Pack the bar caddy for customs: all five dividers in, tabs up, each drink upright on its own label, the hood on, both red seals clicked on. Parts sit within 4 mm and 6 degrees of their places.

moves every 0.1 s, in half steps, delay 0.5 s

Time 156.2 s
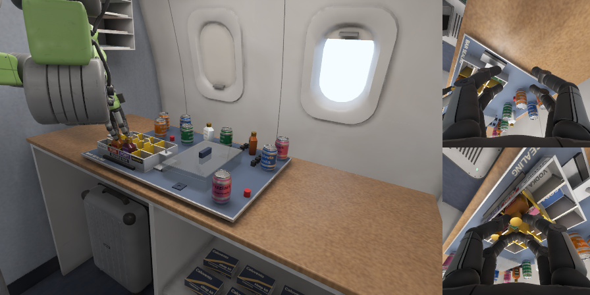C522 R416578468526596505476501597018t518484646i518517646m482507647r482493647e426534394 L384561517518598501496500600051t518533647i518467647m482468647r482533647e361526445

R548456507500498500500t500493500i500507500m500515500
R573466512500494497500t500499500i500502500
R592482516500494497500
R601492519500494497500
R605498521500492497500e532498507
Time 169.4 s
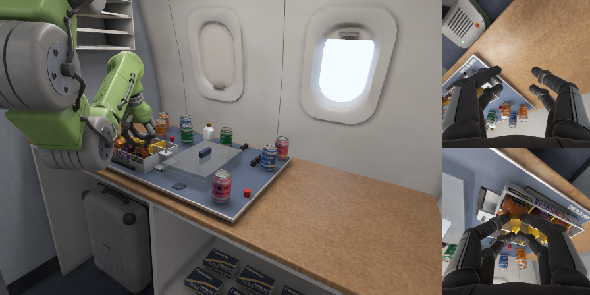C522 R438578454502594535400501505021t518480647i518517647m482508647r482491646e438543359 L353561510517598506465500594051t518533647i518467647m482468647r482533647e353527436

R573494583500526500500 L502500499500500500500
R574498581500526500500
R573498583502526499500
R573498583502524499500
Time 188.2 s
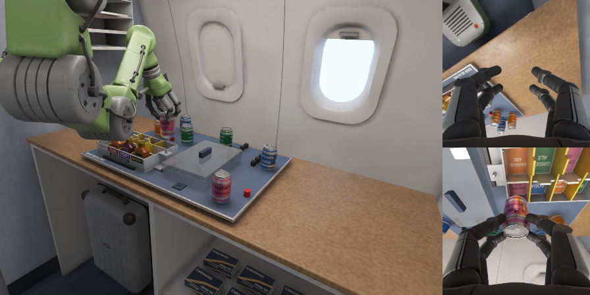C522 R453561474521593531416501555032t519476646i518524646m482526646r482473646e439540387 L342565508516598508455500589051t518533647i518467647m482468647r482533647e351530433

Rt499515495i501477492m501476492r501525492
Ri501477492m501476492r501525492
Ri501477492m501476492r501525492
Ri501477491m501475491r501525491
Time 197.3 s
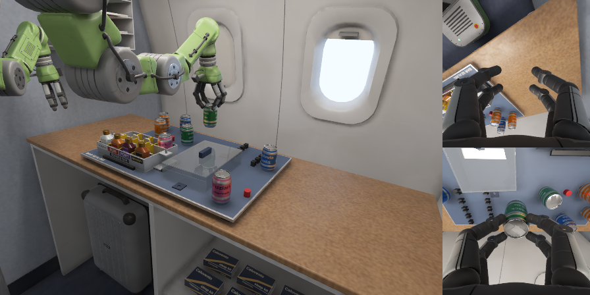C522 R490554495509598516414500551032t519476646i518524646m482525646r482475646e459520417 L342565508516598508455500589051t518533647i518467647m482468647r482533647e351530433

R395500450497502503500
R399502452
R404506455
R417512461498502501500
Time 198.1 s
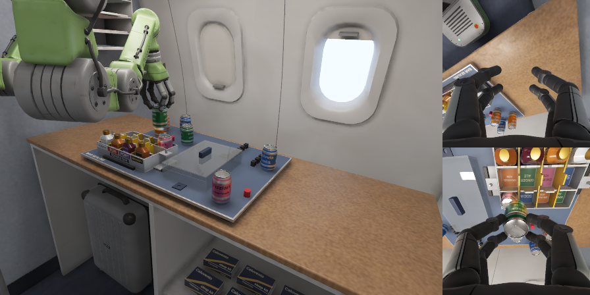C522 R445553475509599514415500553032t519476646i518524646m482525646r482475646e439527398 L342565508516598508455500589051t518533647i518467647m482468647r482533647e351530433

R500510497
R500504497
hold
hold
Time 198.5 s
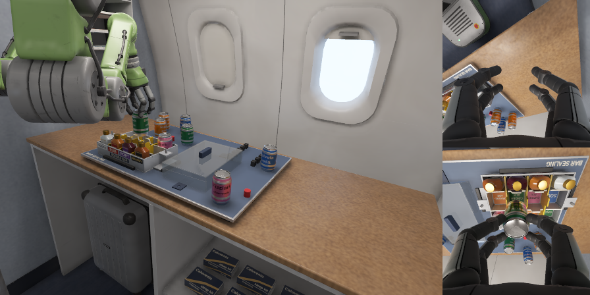C522 R432559470509599514416500554032t519476646i518524646m482525646r482475646e435532393 L342565508516598508455500589051t518533647i518467647m482468647r482533647e351530433

hold
R500498497
R500500494502500499500
R500504494
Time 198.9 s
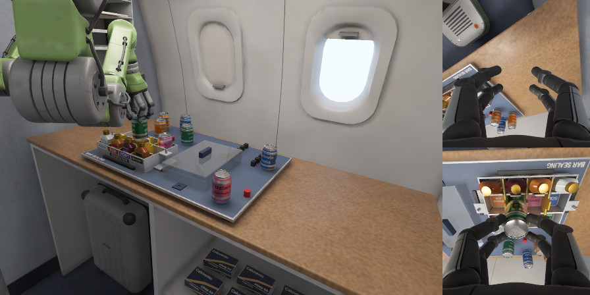C522 R431562470509599513416500554032t519476646i518524646m482525646r482475646e435534393 L343565508516598508455500589051t518533647i518467647m482468647r482533647e351530433

R500510497e499504493
R500514497e500504494
R499520496e502508493
R500524497
R500526497
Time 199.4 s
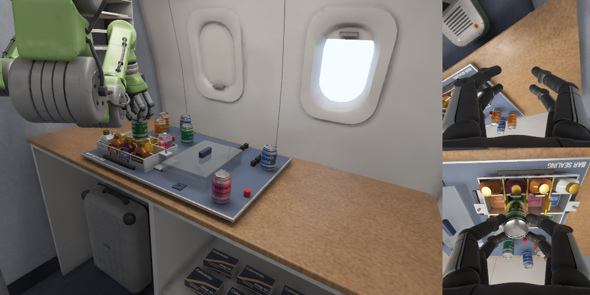C522 R431562469509599514416500554032t519476646i518524646m482525646r482475646e434535392 L342565508516598508455500589051t518533647i518467647m482468647r482533647e351530433

R500532497
R500538497
R500536497
R502532496
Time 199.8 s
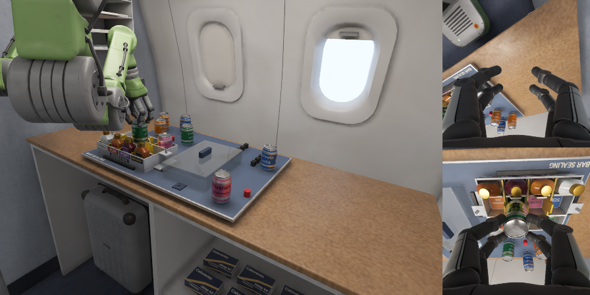C522 R431566469509599514416500554032t519476646i518524646m482525646r482475646e435536391 L342565508516598508455500589051t518533647i518467647m482468647r482533647e351530433

R502524496i501477492m501477492r501524491
R500516497
hold
R500502497
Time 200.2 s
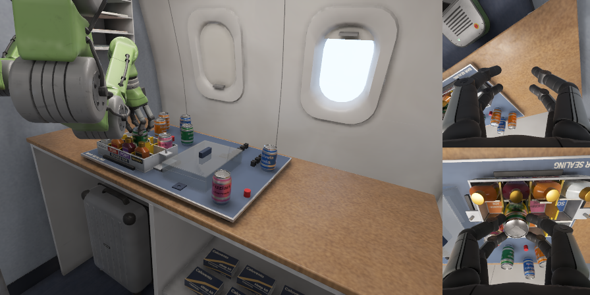C522 R431574469509599514416501554032t519476646i518524646m482525646r482475646e435541390 L342565508516598508455500589051t518533647i518467647m482468647r482533647e351530433

Ri501477492m501477492r501524491
Ri501477492m501477492r501524491
Ri501477492m501477492r501524491
Ri501477492m501477492r501524491
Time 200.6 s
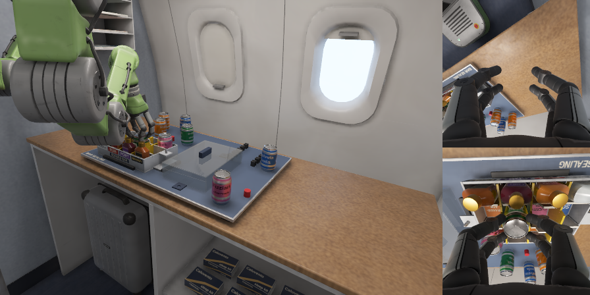C522 R431579469509599514416500554032t519476646i518524646m482525646r482475646e435544389 L342565508516598508455500589051t518533647i518467647m482468647r482533647e351530433

Rt499511496i501482494m501483494r501519494
R500500497t500504499i500494499m500494499r500507499
Rt500499500i500501500m500501500r500499500
R500500497t500499500i500501500m500501500r500499500
R500500497t500498500i500502500m500501500r500499500
R500492497t500498500i500502500m500502500r500498500
R500480497t500494500i500506500m500506500r500495500
R500468497t500491500i500509500m500510500r500491500
R503460497t500493500m500507500r500493500
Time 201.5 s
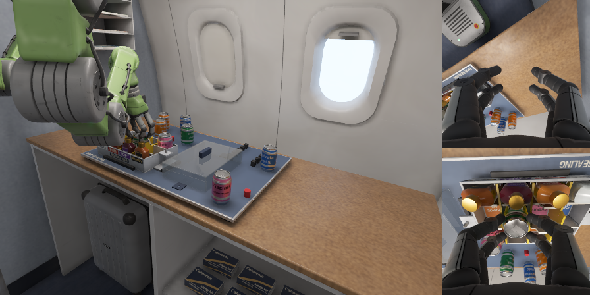C522 R431580469509599514416500554036t519474646i518526646m482526646r482473646e435544389 L342565508516598508455500589051t518533647i518467647m482468647r482533647e351530433

R513460510500506500500
R528464526498514501500
R546478548497524503500
R563492567497532503500
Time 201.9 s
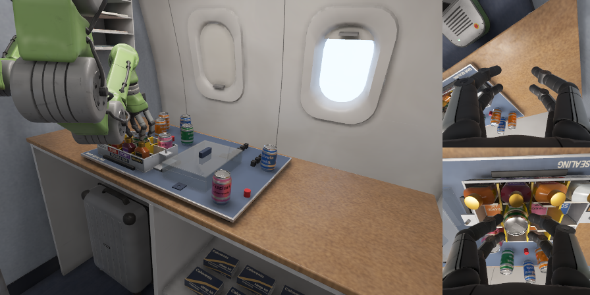C522 R431577469509599514416500554044t519470646i518530646m482530646r482470646e435543389 L342565508516598508455500589051t518533647i518467647m482468647r482533647e351530433

R573498577497536503500
R577498579498538504500
R576498577500540503500
R575496576500538503500
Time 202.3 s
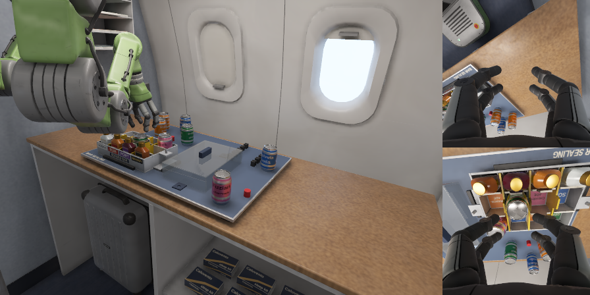C522 R435569473510599513420500560055t519465646i518536646m482536646r482465646e435538393 L342565508516598508455500589051t518533647i518467647m482468647r482533647e351530433

R570496569500534503500
R559498560503530503500
R543498545503524503500
R530498529501516502500
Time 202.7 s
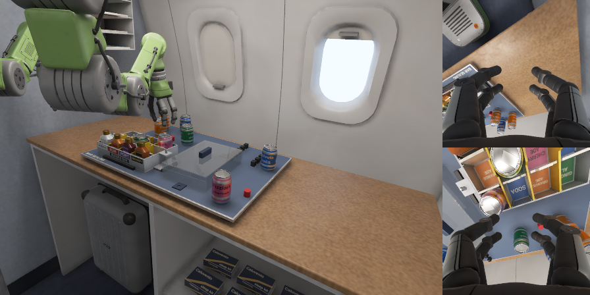C522 R451569490509599506439501579055t519465646i518536646m482536646r482464646e440533411 L342565508516598508455500589051t518533647i518467647m482468647r482533647e351530433

R519498516503508500500
R510498505503504500500
R502498499
hold
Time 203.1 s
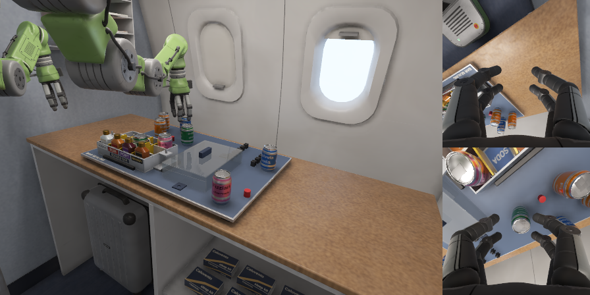C522 R465569505508600503460501592055t519465646i518536646m482536646r482464646e448523427 L342565508516598508455500589051t518533647i518467647m482468647r482533647e351530433

hold
hold
R500512497t500504500i500495500m500495500r500505500
R499528498502500499500
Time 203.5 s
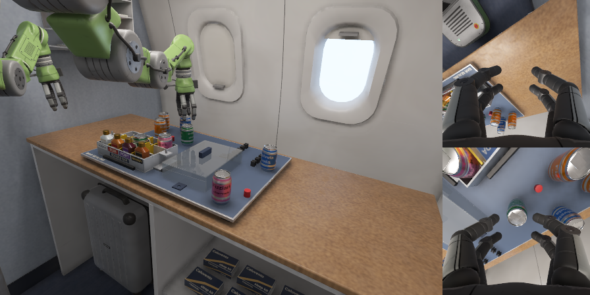C522 R468569508508600502466500594055t519465646i518536646m482536646r482464646e450518431 L342565508516598508455500589051t518533647i518467647m482468647r482533647e351530433

R500536500r500505500
R502536499t500504500i500496500m500496500r500505500
R503532497i500496500m500496500r500505500
R503524497t500504500i500496500m500496500r500505500
R503512497t500504500i500496500m500496500r500505500
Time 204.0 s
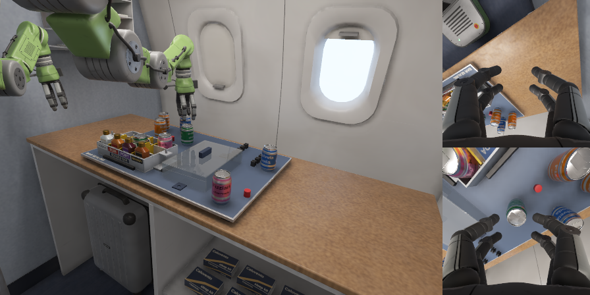C522 R468570509508600503466500594054t519465646i518535646m482535646r482465646e450519431 L342565508516598508455500589051t518533647i518467647m482468647r482533647e351530433

R502506496i500496500m500496500r500499500
Rt500504500i500500501m500496500r500499500
Rt499500500i500499500m500499500r500502499
Rt500506498i500490497m500491497r500512497
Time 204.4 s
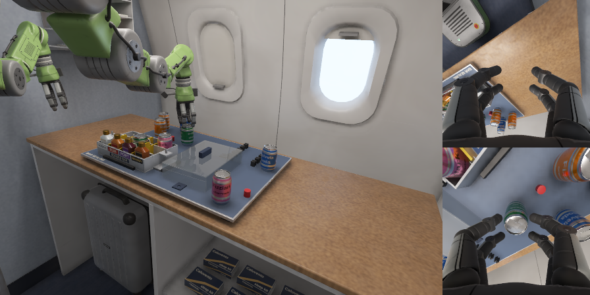C522 R468578509508600503466500594043t519470646i518530646m482530646r482471646e450521431 L342565508516598508455500589051t518533647i518467647m482468647r482533647e351530433

Rt500512496i500481494m500482494r500521494
Rt500511497i500483495m500483495r500518495
hold
Rr500516495
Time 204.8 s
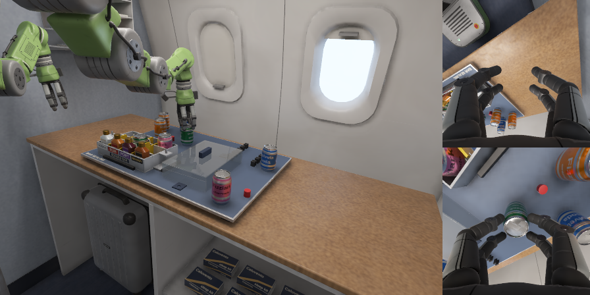C522 R469580509508600503466500594037t519474646i518527646m482526646r482473647e450522431 L342565508516598508455500589051t518533647i518467647m482468647r482533647e351530433

R499494496
R496476495500498500500
R493452495
R478430493500492500500t500511497i500483495m500483495r500517495
R460420490500486500500
R435428485500478500500t500512496i500481494m500480493r500520493
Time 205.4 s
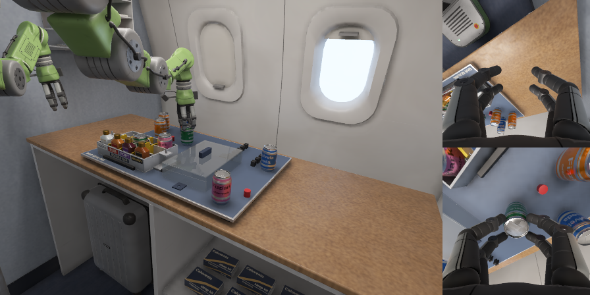C522 R469580509508600503466500594033t519476646i518525646m482525646r482476646e450522431 L342565508516598508455500589051t518533647i518467647m482468647r482533647e351530433

R412444480500470500500t499514495i500479493m500478492r500523492
R400464478498466501500t499515495i500478492m500477492r500524491
R396480476497464500500
R393494476497462500500e452498480 Le500502503
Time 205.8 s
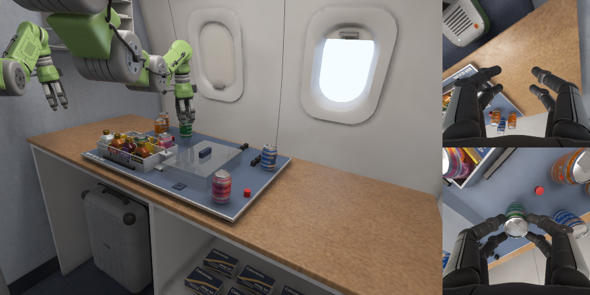C522 R466572509508600504463500593033t519476646i518525646m482524646r482476646e449521431 L343565508516598508455500589051t518533647i518467647m482468647r482533647e351530433

R394498477498462501500
R402498478498466501500
R411498479500470500500
R428496483500474500500
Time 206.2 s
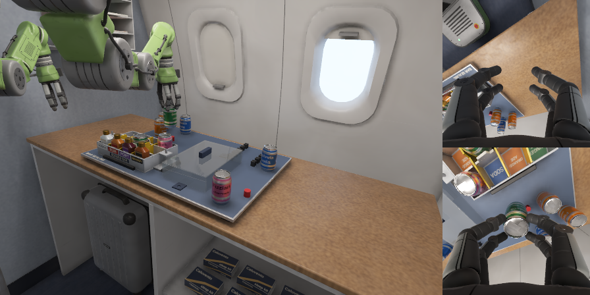C522 R449560505507600506445499583033t519476646i518525646m482524646r482476646e441520428 L342565508516598508455500589051t518533647i518467647m482468647r482533647e351530433

R446500486498480501500
R472506492
R493510495
R500508497501500502500
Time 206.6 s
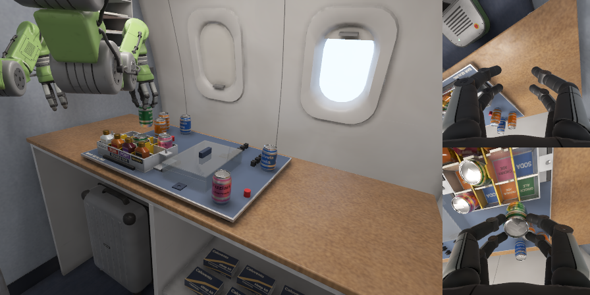C522 R426559501506600506424501565033t519476646i518525646m482524646r482476646e431520424 L342565508516598508455500589051t518533647i518467647m482468647r482533647e351530433

R502504496
hold
hold
hold
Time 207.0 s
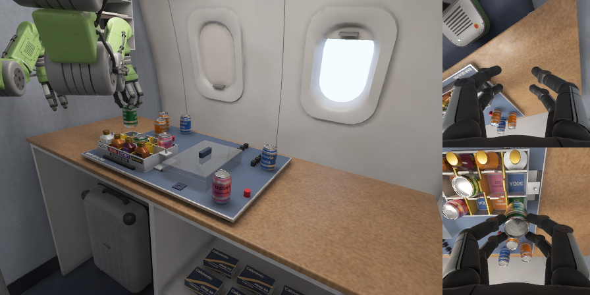C522 R414560499505600506416501554033t519476646i518525646m482524646r482476646e426521423 L342565508516598508455500589051t518533647i518467647m482468647r482533647e351530433

hold
R500498500
R500500500
R500504497
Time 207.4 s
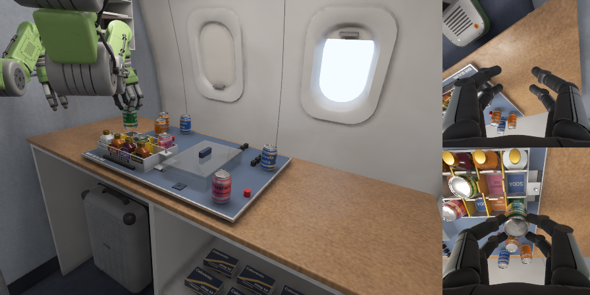C522 R414561499504600507416500554033t519476646i518525646m482524646r482476646e426522422 L342565508516598508455500589051t518533647i518467647m482468647r482533647e351530433

R502508496
R500514497
R500518497
R500522497
R502528496
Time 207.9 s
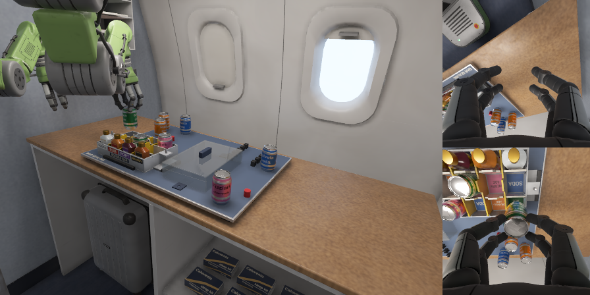C522 R414562499504600507416500554033t519476646i518525646m482524646r482476646e426522422 L342565508516598508455500589051t518533647i518467647m482468647r482533647e351530433

R500532497502500499500
R500536497
R499536496
R502534496
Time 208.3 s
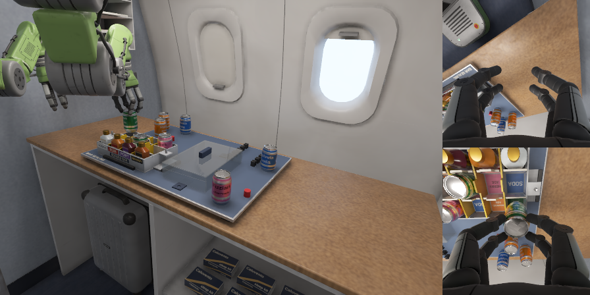C522 R414565499504600507416500554033t519476646i518525646m482524646r482476646e426524422 L342565508516598508455500589051t518533647i518467647m482468647r482533647e351530433

R502524496
R500514497
R500506497
hold
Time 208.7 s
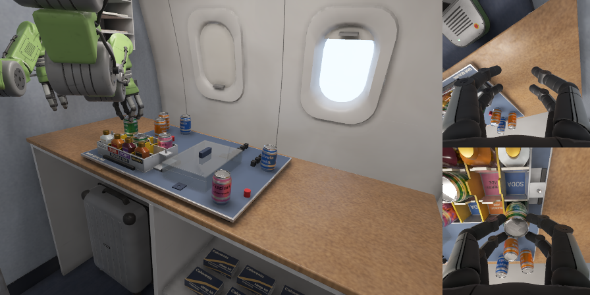C522 R414572499505600507416501554033t519476646i518525646m482524646r482476646e426527421 L342565508516598508455500589051t518533647i518467647m482468647r482533647e351530433

hold
hold
R500500497t500508498i500489498m500488497r500512497
Rt500499500i500499500m500499500r500501500
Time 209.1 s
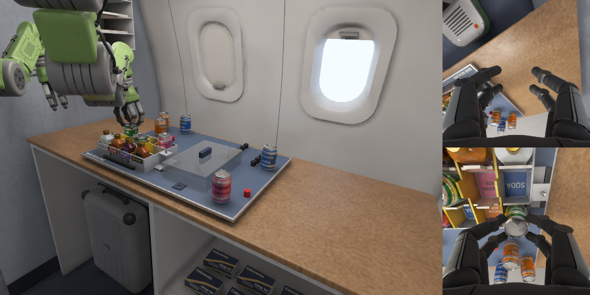C522 R414579499505600507416500554033t519476646i518525646m482524646r482476646e426530420 L342565508516598508455500589051t518533647i518467647m482468647r482533647e351530433

R500500497i500501500m500501500r500499500
R500498497t500499500i500501500m500501500r500499500
R500490497t500498500i500502500m500502500r500499500
R500478497t500497500i500502500m500502500r500498500
R502466496t500491500i500509500m500509500r500490500
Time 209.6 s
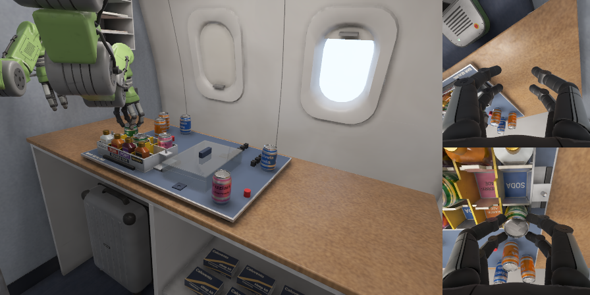C522 R414579499505600507416500554033t519476646i518525646m482524646r482476646e426530420 L342565508516598508455500589051t518533647i518467647m482468647r482533647e351530433

R503462497500498500500t500491500
R513468510502490499500t500494500r500493500
R525478523503478497500
R541488536507464496500
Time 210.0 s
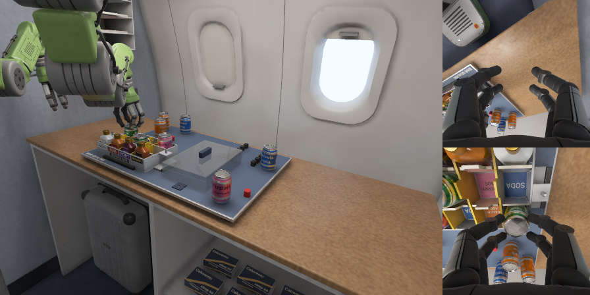C522 R414579499505600507416500554038t519473646i518527646m482527646r482474647e426530420 L342565508516598508455500589051t518533647i518467647m482468647r482533647e351530433

R553494547510452497500
R559498554513446497500
R561498556514448498500
R557498551513452500500
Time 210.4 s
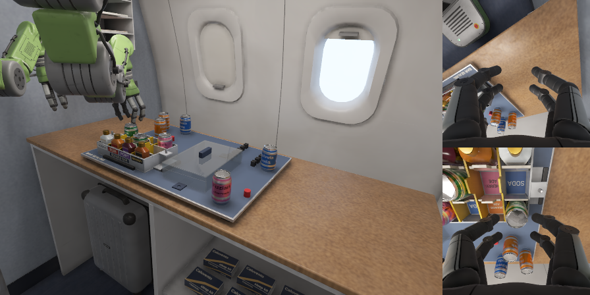C522 R415572500505600508414500551055t519464646i518535646m482534646r482465647e427527421 L342565508516598508455500589051t518533647i518467647m482468647r482533647e351530433

R548498544513458500500
R537498531510468499500
R525498520507478502500
R515498511504486502500
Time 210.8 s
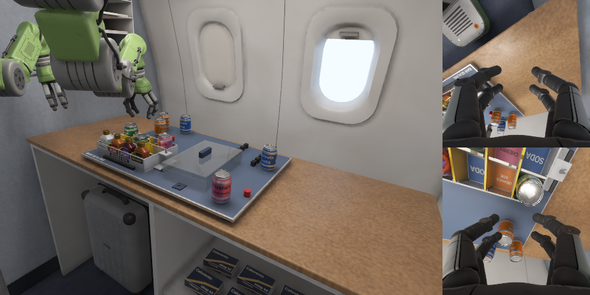C522 R425570511504599516402500520056t519464646i518536646m482535646r482465647e431524425 L342565508516598508455500589051t518533647i518467647m482468647r482533647e351530433

R507498502503494500500
hold
hold
R500498497
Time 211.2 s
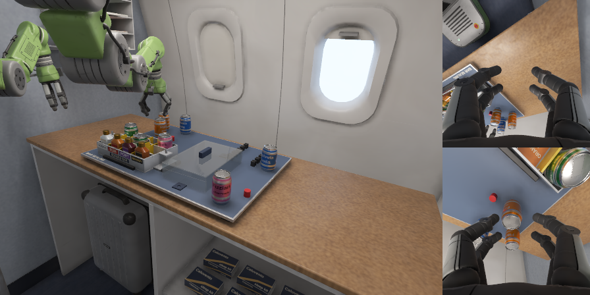C522 R436570521498597524401500489056t519464646i518536646m482535646r482465647e438521430 L342565508516598508455500589051t518533647i518467647m482468647r482533647e351530433

hold
hold
hold
R500512497t500504500i500495500m500495500r500505500
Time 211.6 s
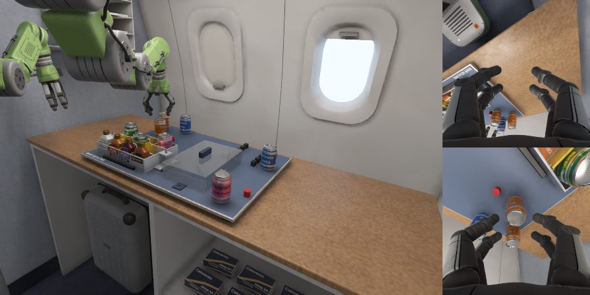C522 R438570523495597525402500482056t519464646i518536646m482535646r482465647e439520430 L342565508516598508455500589051t518533647i518467647m482468647r482533647e351530433

R500528500
R500536503t500504500r500505500
R500534506t500504500i500495500m500495500r500505500
R500530506t500504500i500495500m500496500r500505500
R500522503t500504500i500495500m500496500r500505500
R500512500t500504500i500495500m500496500r500505500
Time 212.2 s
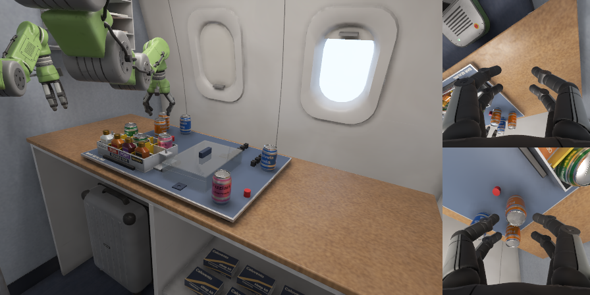C522 R438571523495597525402500483054t519465646i518535646m482535646r482465647e439520430 L342565508516598508455500589051t518533647i518467647m482468647r482533647e351530433

R500506497t500504500i500495500m500501500r500499500
Rt500501501i500501500r500499500
Rt500505499i500491498m500491498r500510497
Rt500510497i500484495m500482495r500520494
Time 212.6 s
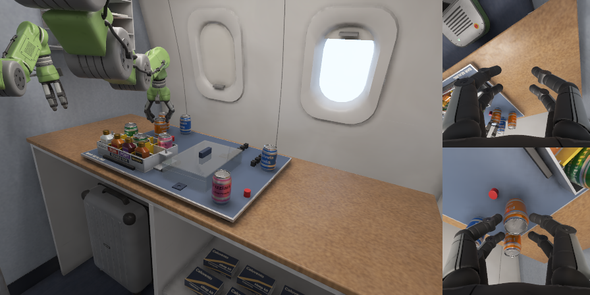C522 R437579525495597525402500483043t519470646i518529646m482529646r482471647e439521432 L342565508516598508455500589051t518533647i518467647m482468647r482533647e351530433

Rt500511497i500482495m500481495r500521494
Rt499510497i500483495
Rr500520494
Rm500483495
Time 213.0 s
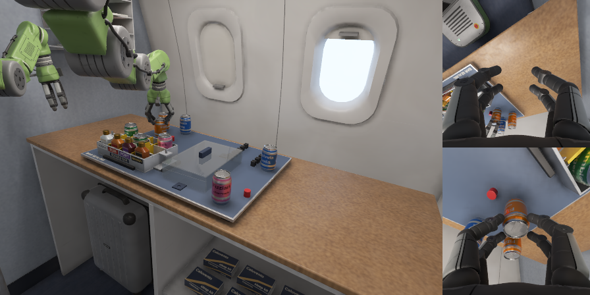C522 R437581525495597525402500483037t519473646i518526647m482528646r482472647e439521432 L342565508516598508455500589051t518533647i518467647m482468647r482533647e351530433

R500494497t500510496i500482494m500482494
R500476497500498500500t500511496r500521493
R500452494502496499500m500481494
R498430486502492499500t500512496i500479493m500479493r500524492
R492420472500482500500t499513495i500478491m500478492r500525491
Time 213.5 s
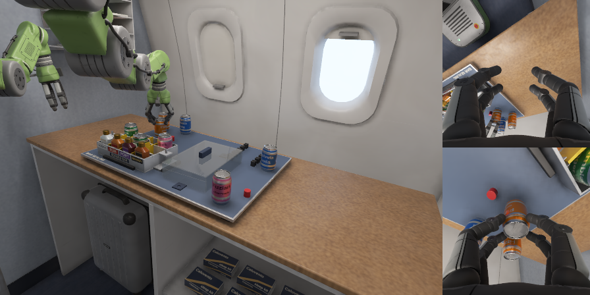C522 R437581525495597525402500483032t519476646i518524646m482525646r482474646e439521432 L342565508516598508455500589051t518533647i518467647m482468647r482533647e351530433

R488422455498466501500t499514495i500477491m500477492r500526491
R485438439497454500500
R483464431497446500500
R482484429497444500500
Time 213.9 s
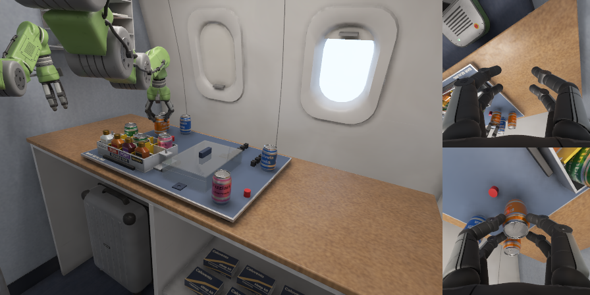C522 R437577525495597525402500481032t519476646i518524646m482525646r482474646e439520432 L342565508516598508455500589051t518533647i518467647m482468647r482533647e351530433

R482496429497444500500
R482498429497444500500
R483498433497448497500
R485498442499454498500
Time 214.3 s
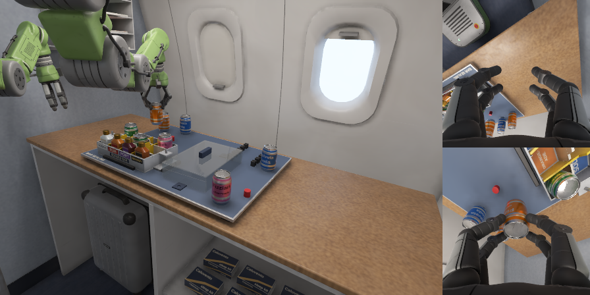C522 R435562517490597524408500460032t519476645i518523646m482525646r482475646e440521427 L342565508516598508455500589051t518533647i518467647m482468647r482533647e351530433

R487498451497462500500
R490500461497470500500
R495506478499482498500
R498512491
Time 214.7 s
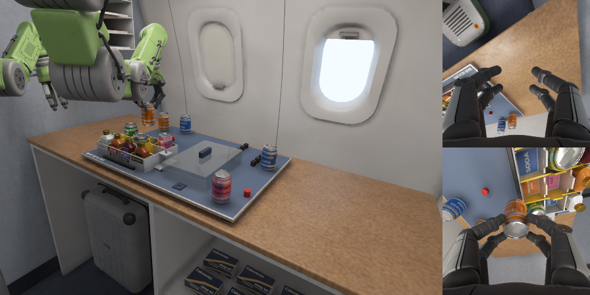C522 R430560501482597517433500426032t519476645i518523646m482525646r482475646e440525418 L342565508516598508455500589051t518533647i518467647m482468647r482533647e351530433

R500510497
hold
hold
hold
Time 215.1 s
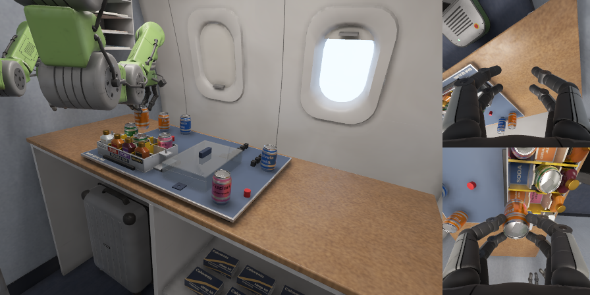C522 R427560491479597510456500410032t519476645i518523646m482525646r482475646e439526412 L342565508516598508455500589051t518533647i518467647m482468647r482533647e351530433

hold
R503500497501500504500
R507502499500500506500
R504504499
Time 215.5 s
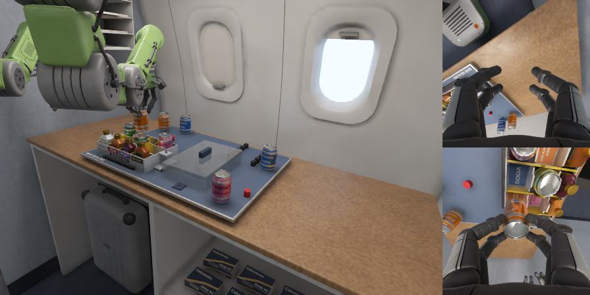C522 R427562490480597509459500409032t519476645i518523646m482525646r482475646e439527412 L342565508516598508455500589051t518533647i518467647m482468647r482533647e351530433

R502508499501500502500
R500514497
R500520494
R500524494
R500528497
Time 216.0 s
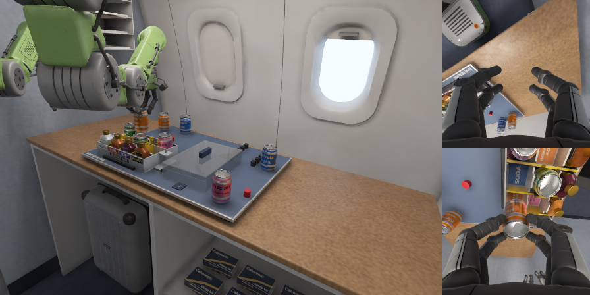C522 R428563491477597509459499409032t519476645i518523646m482525646r482475646e440527412 L342565508516598508455500589051t518533647i518467647m482468647r482533647e351530433

R500534497
R500538497
R500538497
R500534497
